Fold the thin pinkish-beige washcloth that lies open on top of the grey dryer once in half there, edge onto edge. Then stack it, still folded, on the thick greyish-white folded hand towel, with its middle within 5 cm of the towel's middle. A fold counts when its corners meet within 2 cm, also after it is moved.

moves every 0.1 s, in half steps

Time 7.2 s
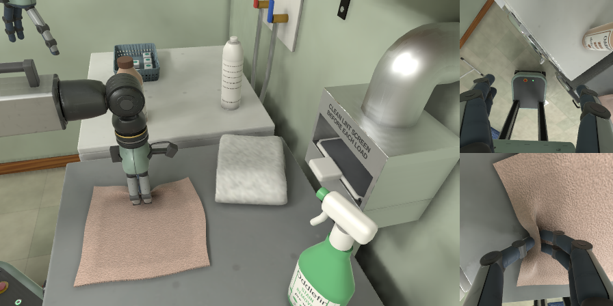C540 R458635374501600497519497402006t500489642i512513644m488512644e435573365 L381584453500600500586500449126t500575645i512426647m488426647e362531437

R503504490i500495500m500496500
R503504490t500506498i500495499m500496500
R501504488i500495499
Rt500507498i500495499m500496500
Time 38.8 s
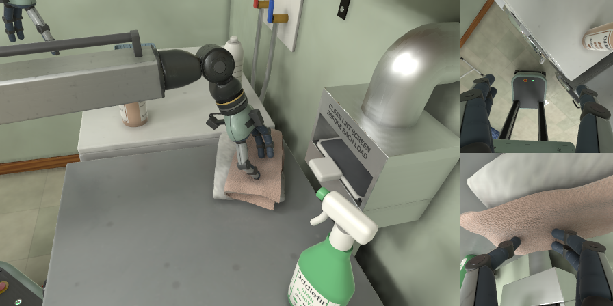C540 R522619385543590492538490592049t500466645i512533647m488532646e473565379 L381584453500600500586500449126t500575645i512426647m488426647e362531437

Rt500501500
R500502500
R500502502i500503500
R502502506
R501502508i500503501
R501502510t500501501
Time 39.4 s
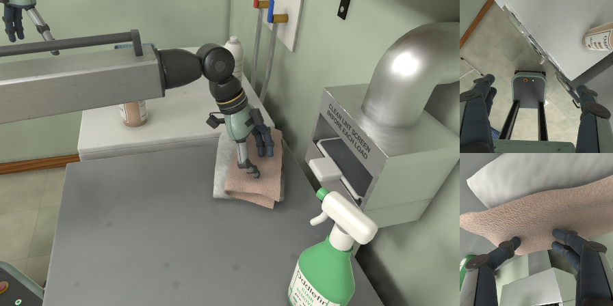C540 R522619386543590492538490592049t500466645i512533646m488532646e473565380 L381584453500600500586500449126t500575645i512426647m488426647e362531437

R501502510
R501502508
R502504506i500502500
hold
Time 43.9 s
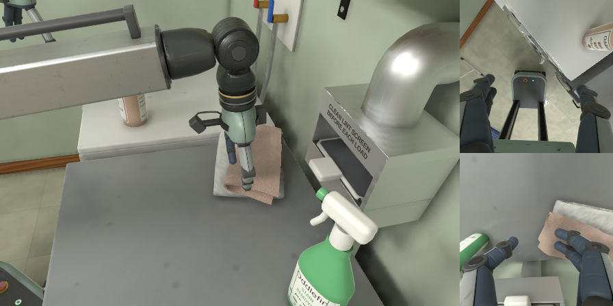C540 R510605363510599499479503598058t500462645i512537646m488537646e480548357 L381584453500600500586500449126t500575645i512426647m488426647e362531437

R487504461501474514500
R492502473501484510500
hold
hold
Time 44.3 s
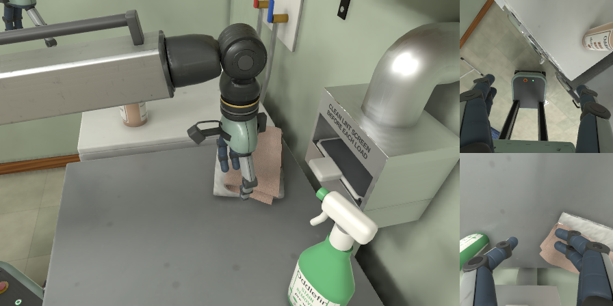C540 R508605359504600501468501595059t500461645i512538646m488537646e482548352 L381584453500600500586500449126t500575645i512426647m488426647e362531437

R500502496
hold
hold
R511504513503514492500t500502500i500498500m500498500
R524504532505526486500t500506500i500495500m500496500
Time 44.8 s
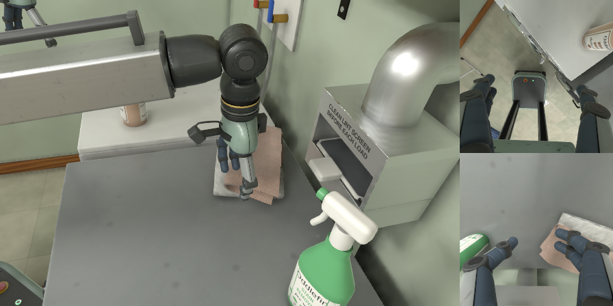C540 R508605358503600501468500595059t500461645i512538646m488537646e482548352 L381584453500600500586500449126t500575645i512426647m488426647e362531437

R533504546509538481500t500505500m500495500
R537504553511542479500t500503500i500498500m500498500
R539504553514544477500t500507499i500494500m500494500
R539504553516544477500t500505500i500495500m500496500
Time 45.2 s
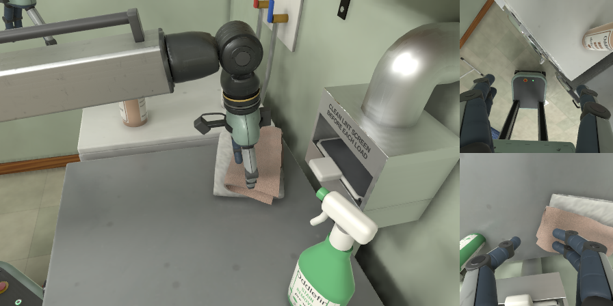C540 R514606367515599504490498599049t500467645i512533647m488533646e481549357 L381584453500600500586500449126t500575645i512426647m488426647e362531437

R539506553516544477500t500505500m500496500
R539506553518544477500t500504500i500495500m500496500
R539508553520544477500t500504500i500495500m500496500
R539510553521542479500t500504500i500495500m500496500
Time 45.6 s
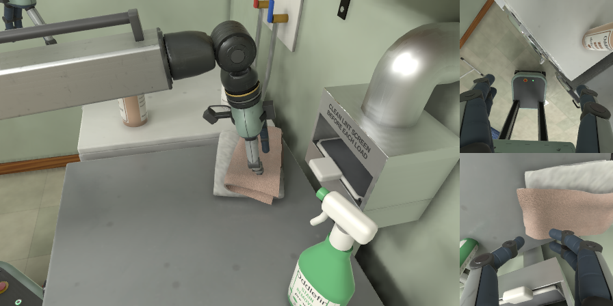C540 R521606375529596507513489598038t500473645i512527647m488528646e479552363 L381584453500600500586500449126t500575645i512426647m488426647e362531437

R539516553521542479500t500504500i500495500m500496500
R537522551521540481500t500504500i500495500m500496500
R531532542519532483500m500496500
R522542532515524487500m500496500
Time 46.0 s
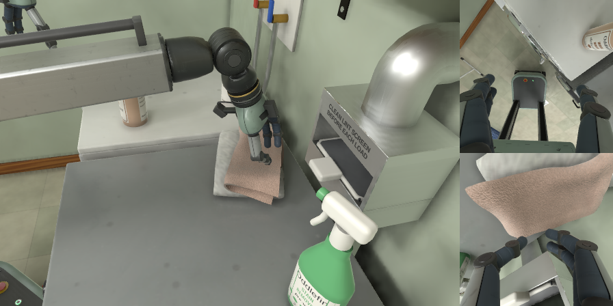C540 R526609383539592510531477592029t500477645i512522647m488524646e478556369 L381584453500600500586500449126t500575645i512426647m488426647e362531437

R515546515t500503500i500497500m500498500
R508544507t500501500i500499500m500498500
R504536500t500503499i500497499
R500528498t500499500i500501500
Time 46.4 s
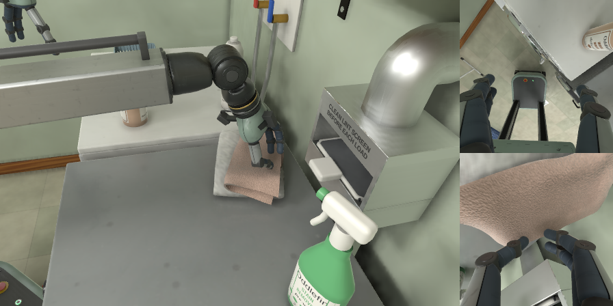C540 R528616386544589511537471588024t500479645i512520646m488521646e478563371 L381584453500600500586500449126t500575645i512426647m488426647e362531437

R500518498i500501500
hold
Rt500499501
hold
Rt500498501
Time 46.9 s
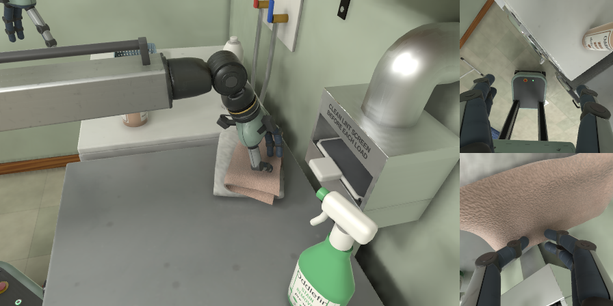C540 R528618387544589511537471588024t500479645i512520646m488521646e478565371 L381584453500600500586500449126t500575645i512426647m488426647e362531437

Rt500498501
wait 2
Rt500497501
hold
R498502496
R496502494t500497501
R494502494
R493504491
R491502491t500497501
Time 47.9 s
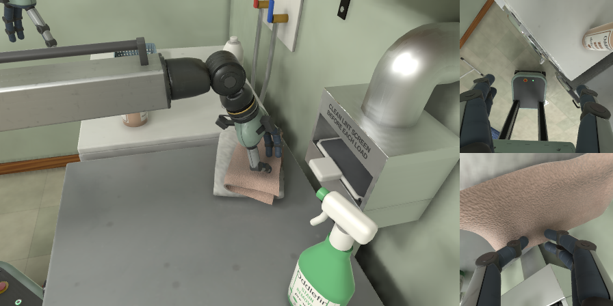C540 R528618386544589511537471588025t500479646i512520646m488521646e477565370 L381584453500600500586500449126t500575645i512426647m488426647e362531437

R491502491
R491502491
R493502491
R494502494
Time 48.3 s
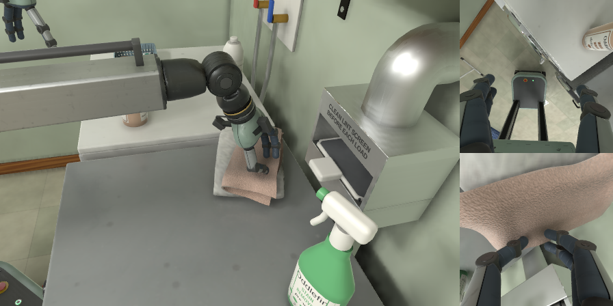C540 R526618385544589511537471588025t500478646i512520646m488521646e475565370 L381584453500600500586500449126t500575645i512426647m488426647e362531437

hold
Rt500497500
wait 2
R500502500
R500502502
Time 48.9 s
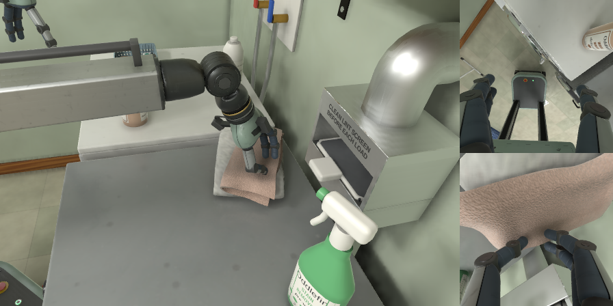C540 R526618385544589511537471588025t500478645i512520646m488521646e475565369 L381584453500600500586500449126t500575645i512426647m488426647e362531437

R502502506
R501502508t500499500
R501502510502500498500
R501504512t500501500
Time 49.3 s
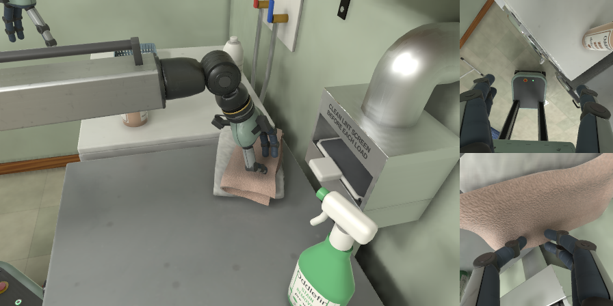C540 R526618386544589511537471588027t500476646i512520646m488521646e475564370 L381584453500600500586500449126t500575645i512426647m488426647e362531437

R501504512
R501504512t500502500
R501502512
R501502512t500502500
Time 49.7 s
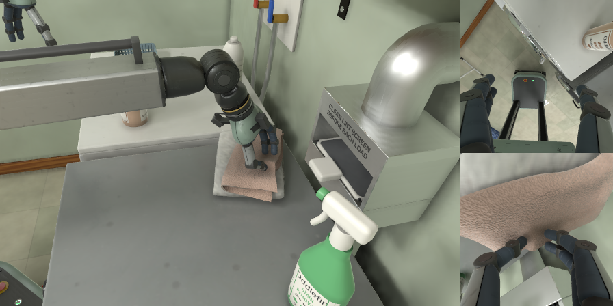C540 R526618389545589511536470588026t500477646i512520646m488521646e475565372 L381584453500600500586500449126t500575645i512426647m488426647e362531437

R503502510t500502500
R503502510500500498500t500502500
Rt500502500
Rt500502500
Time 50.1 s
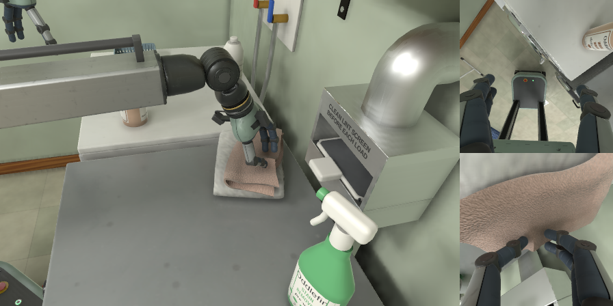C540 R526618391545588511536470588025t500478646i512520646m488521646e475565374 L381584453500600500586500449126t500575645i512426647m488426647e362531437

hold
hold
R500490498
R500478500
R501466510502496498500
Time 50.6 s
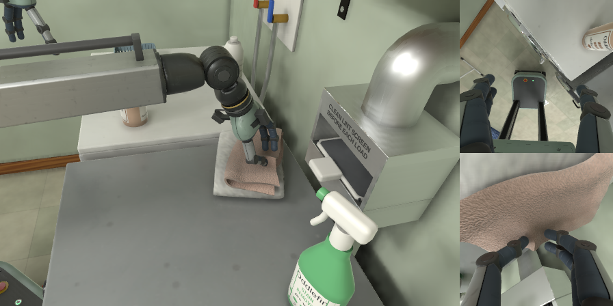C540 R526617391546588511536470588024t500479646i512520646m488521646e475564374 L382584453500600500586500449126t500575645i512426647m488426647e362531437

R503464522500492494500
R503470538501486490500t500499500
R505482552499480486500
R506494559499478484500
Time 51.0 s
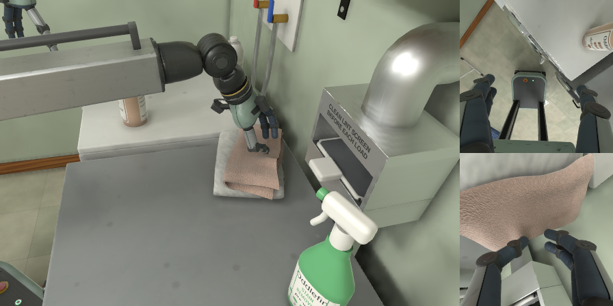C540 R526611396548586514529469590024t500479646i512520646m488521646e473560377 L381584453500600500586500449126t500575645i512426647m488426647e362531437

R506504559497478482500
R505514552497480484500
R503522544499482486500
R502528528
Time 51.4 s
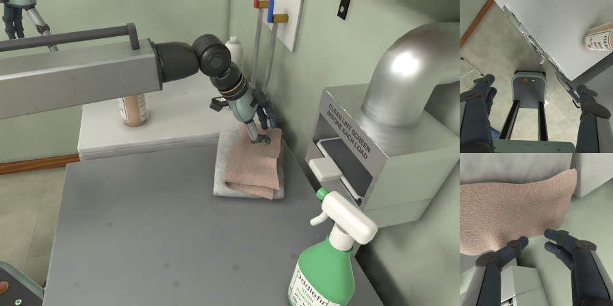C540 R527613405554582519516468593025t500479646i512520646m488521646e471564383 L381584453500600500586500449126t500575645i512426647m488426647e362531437

R501530514
R502528504500498498500
R502524500
R502516498
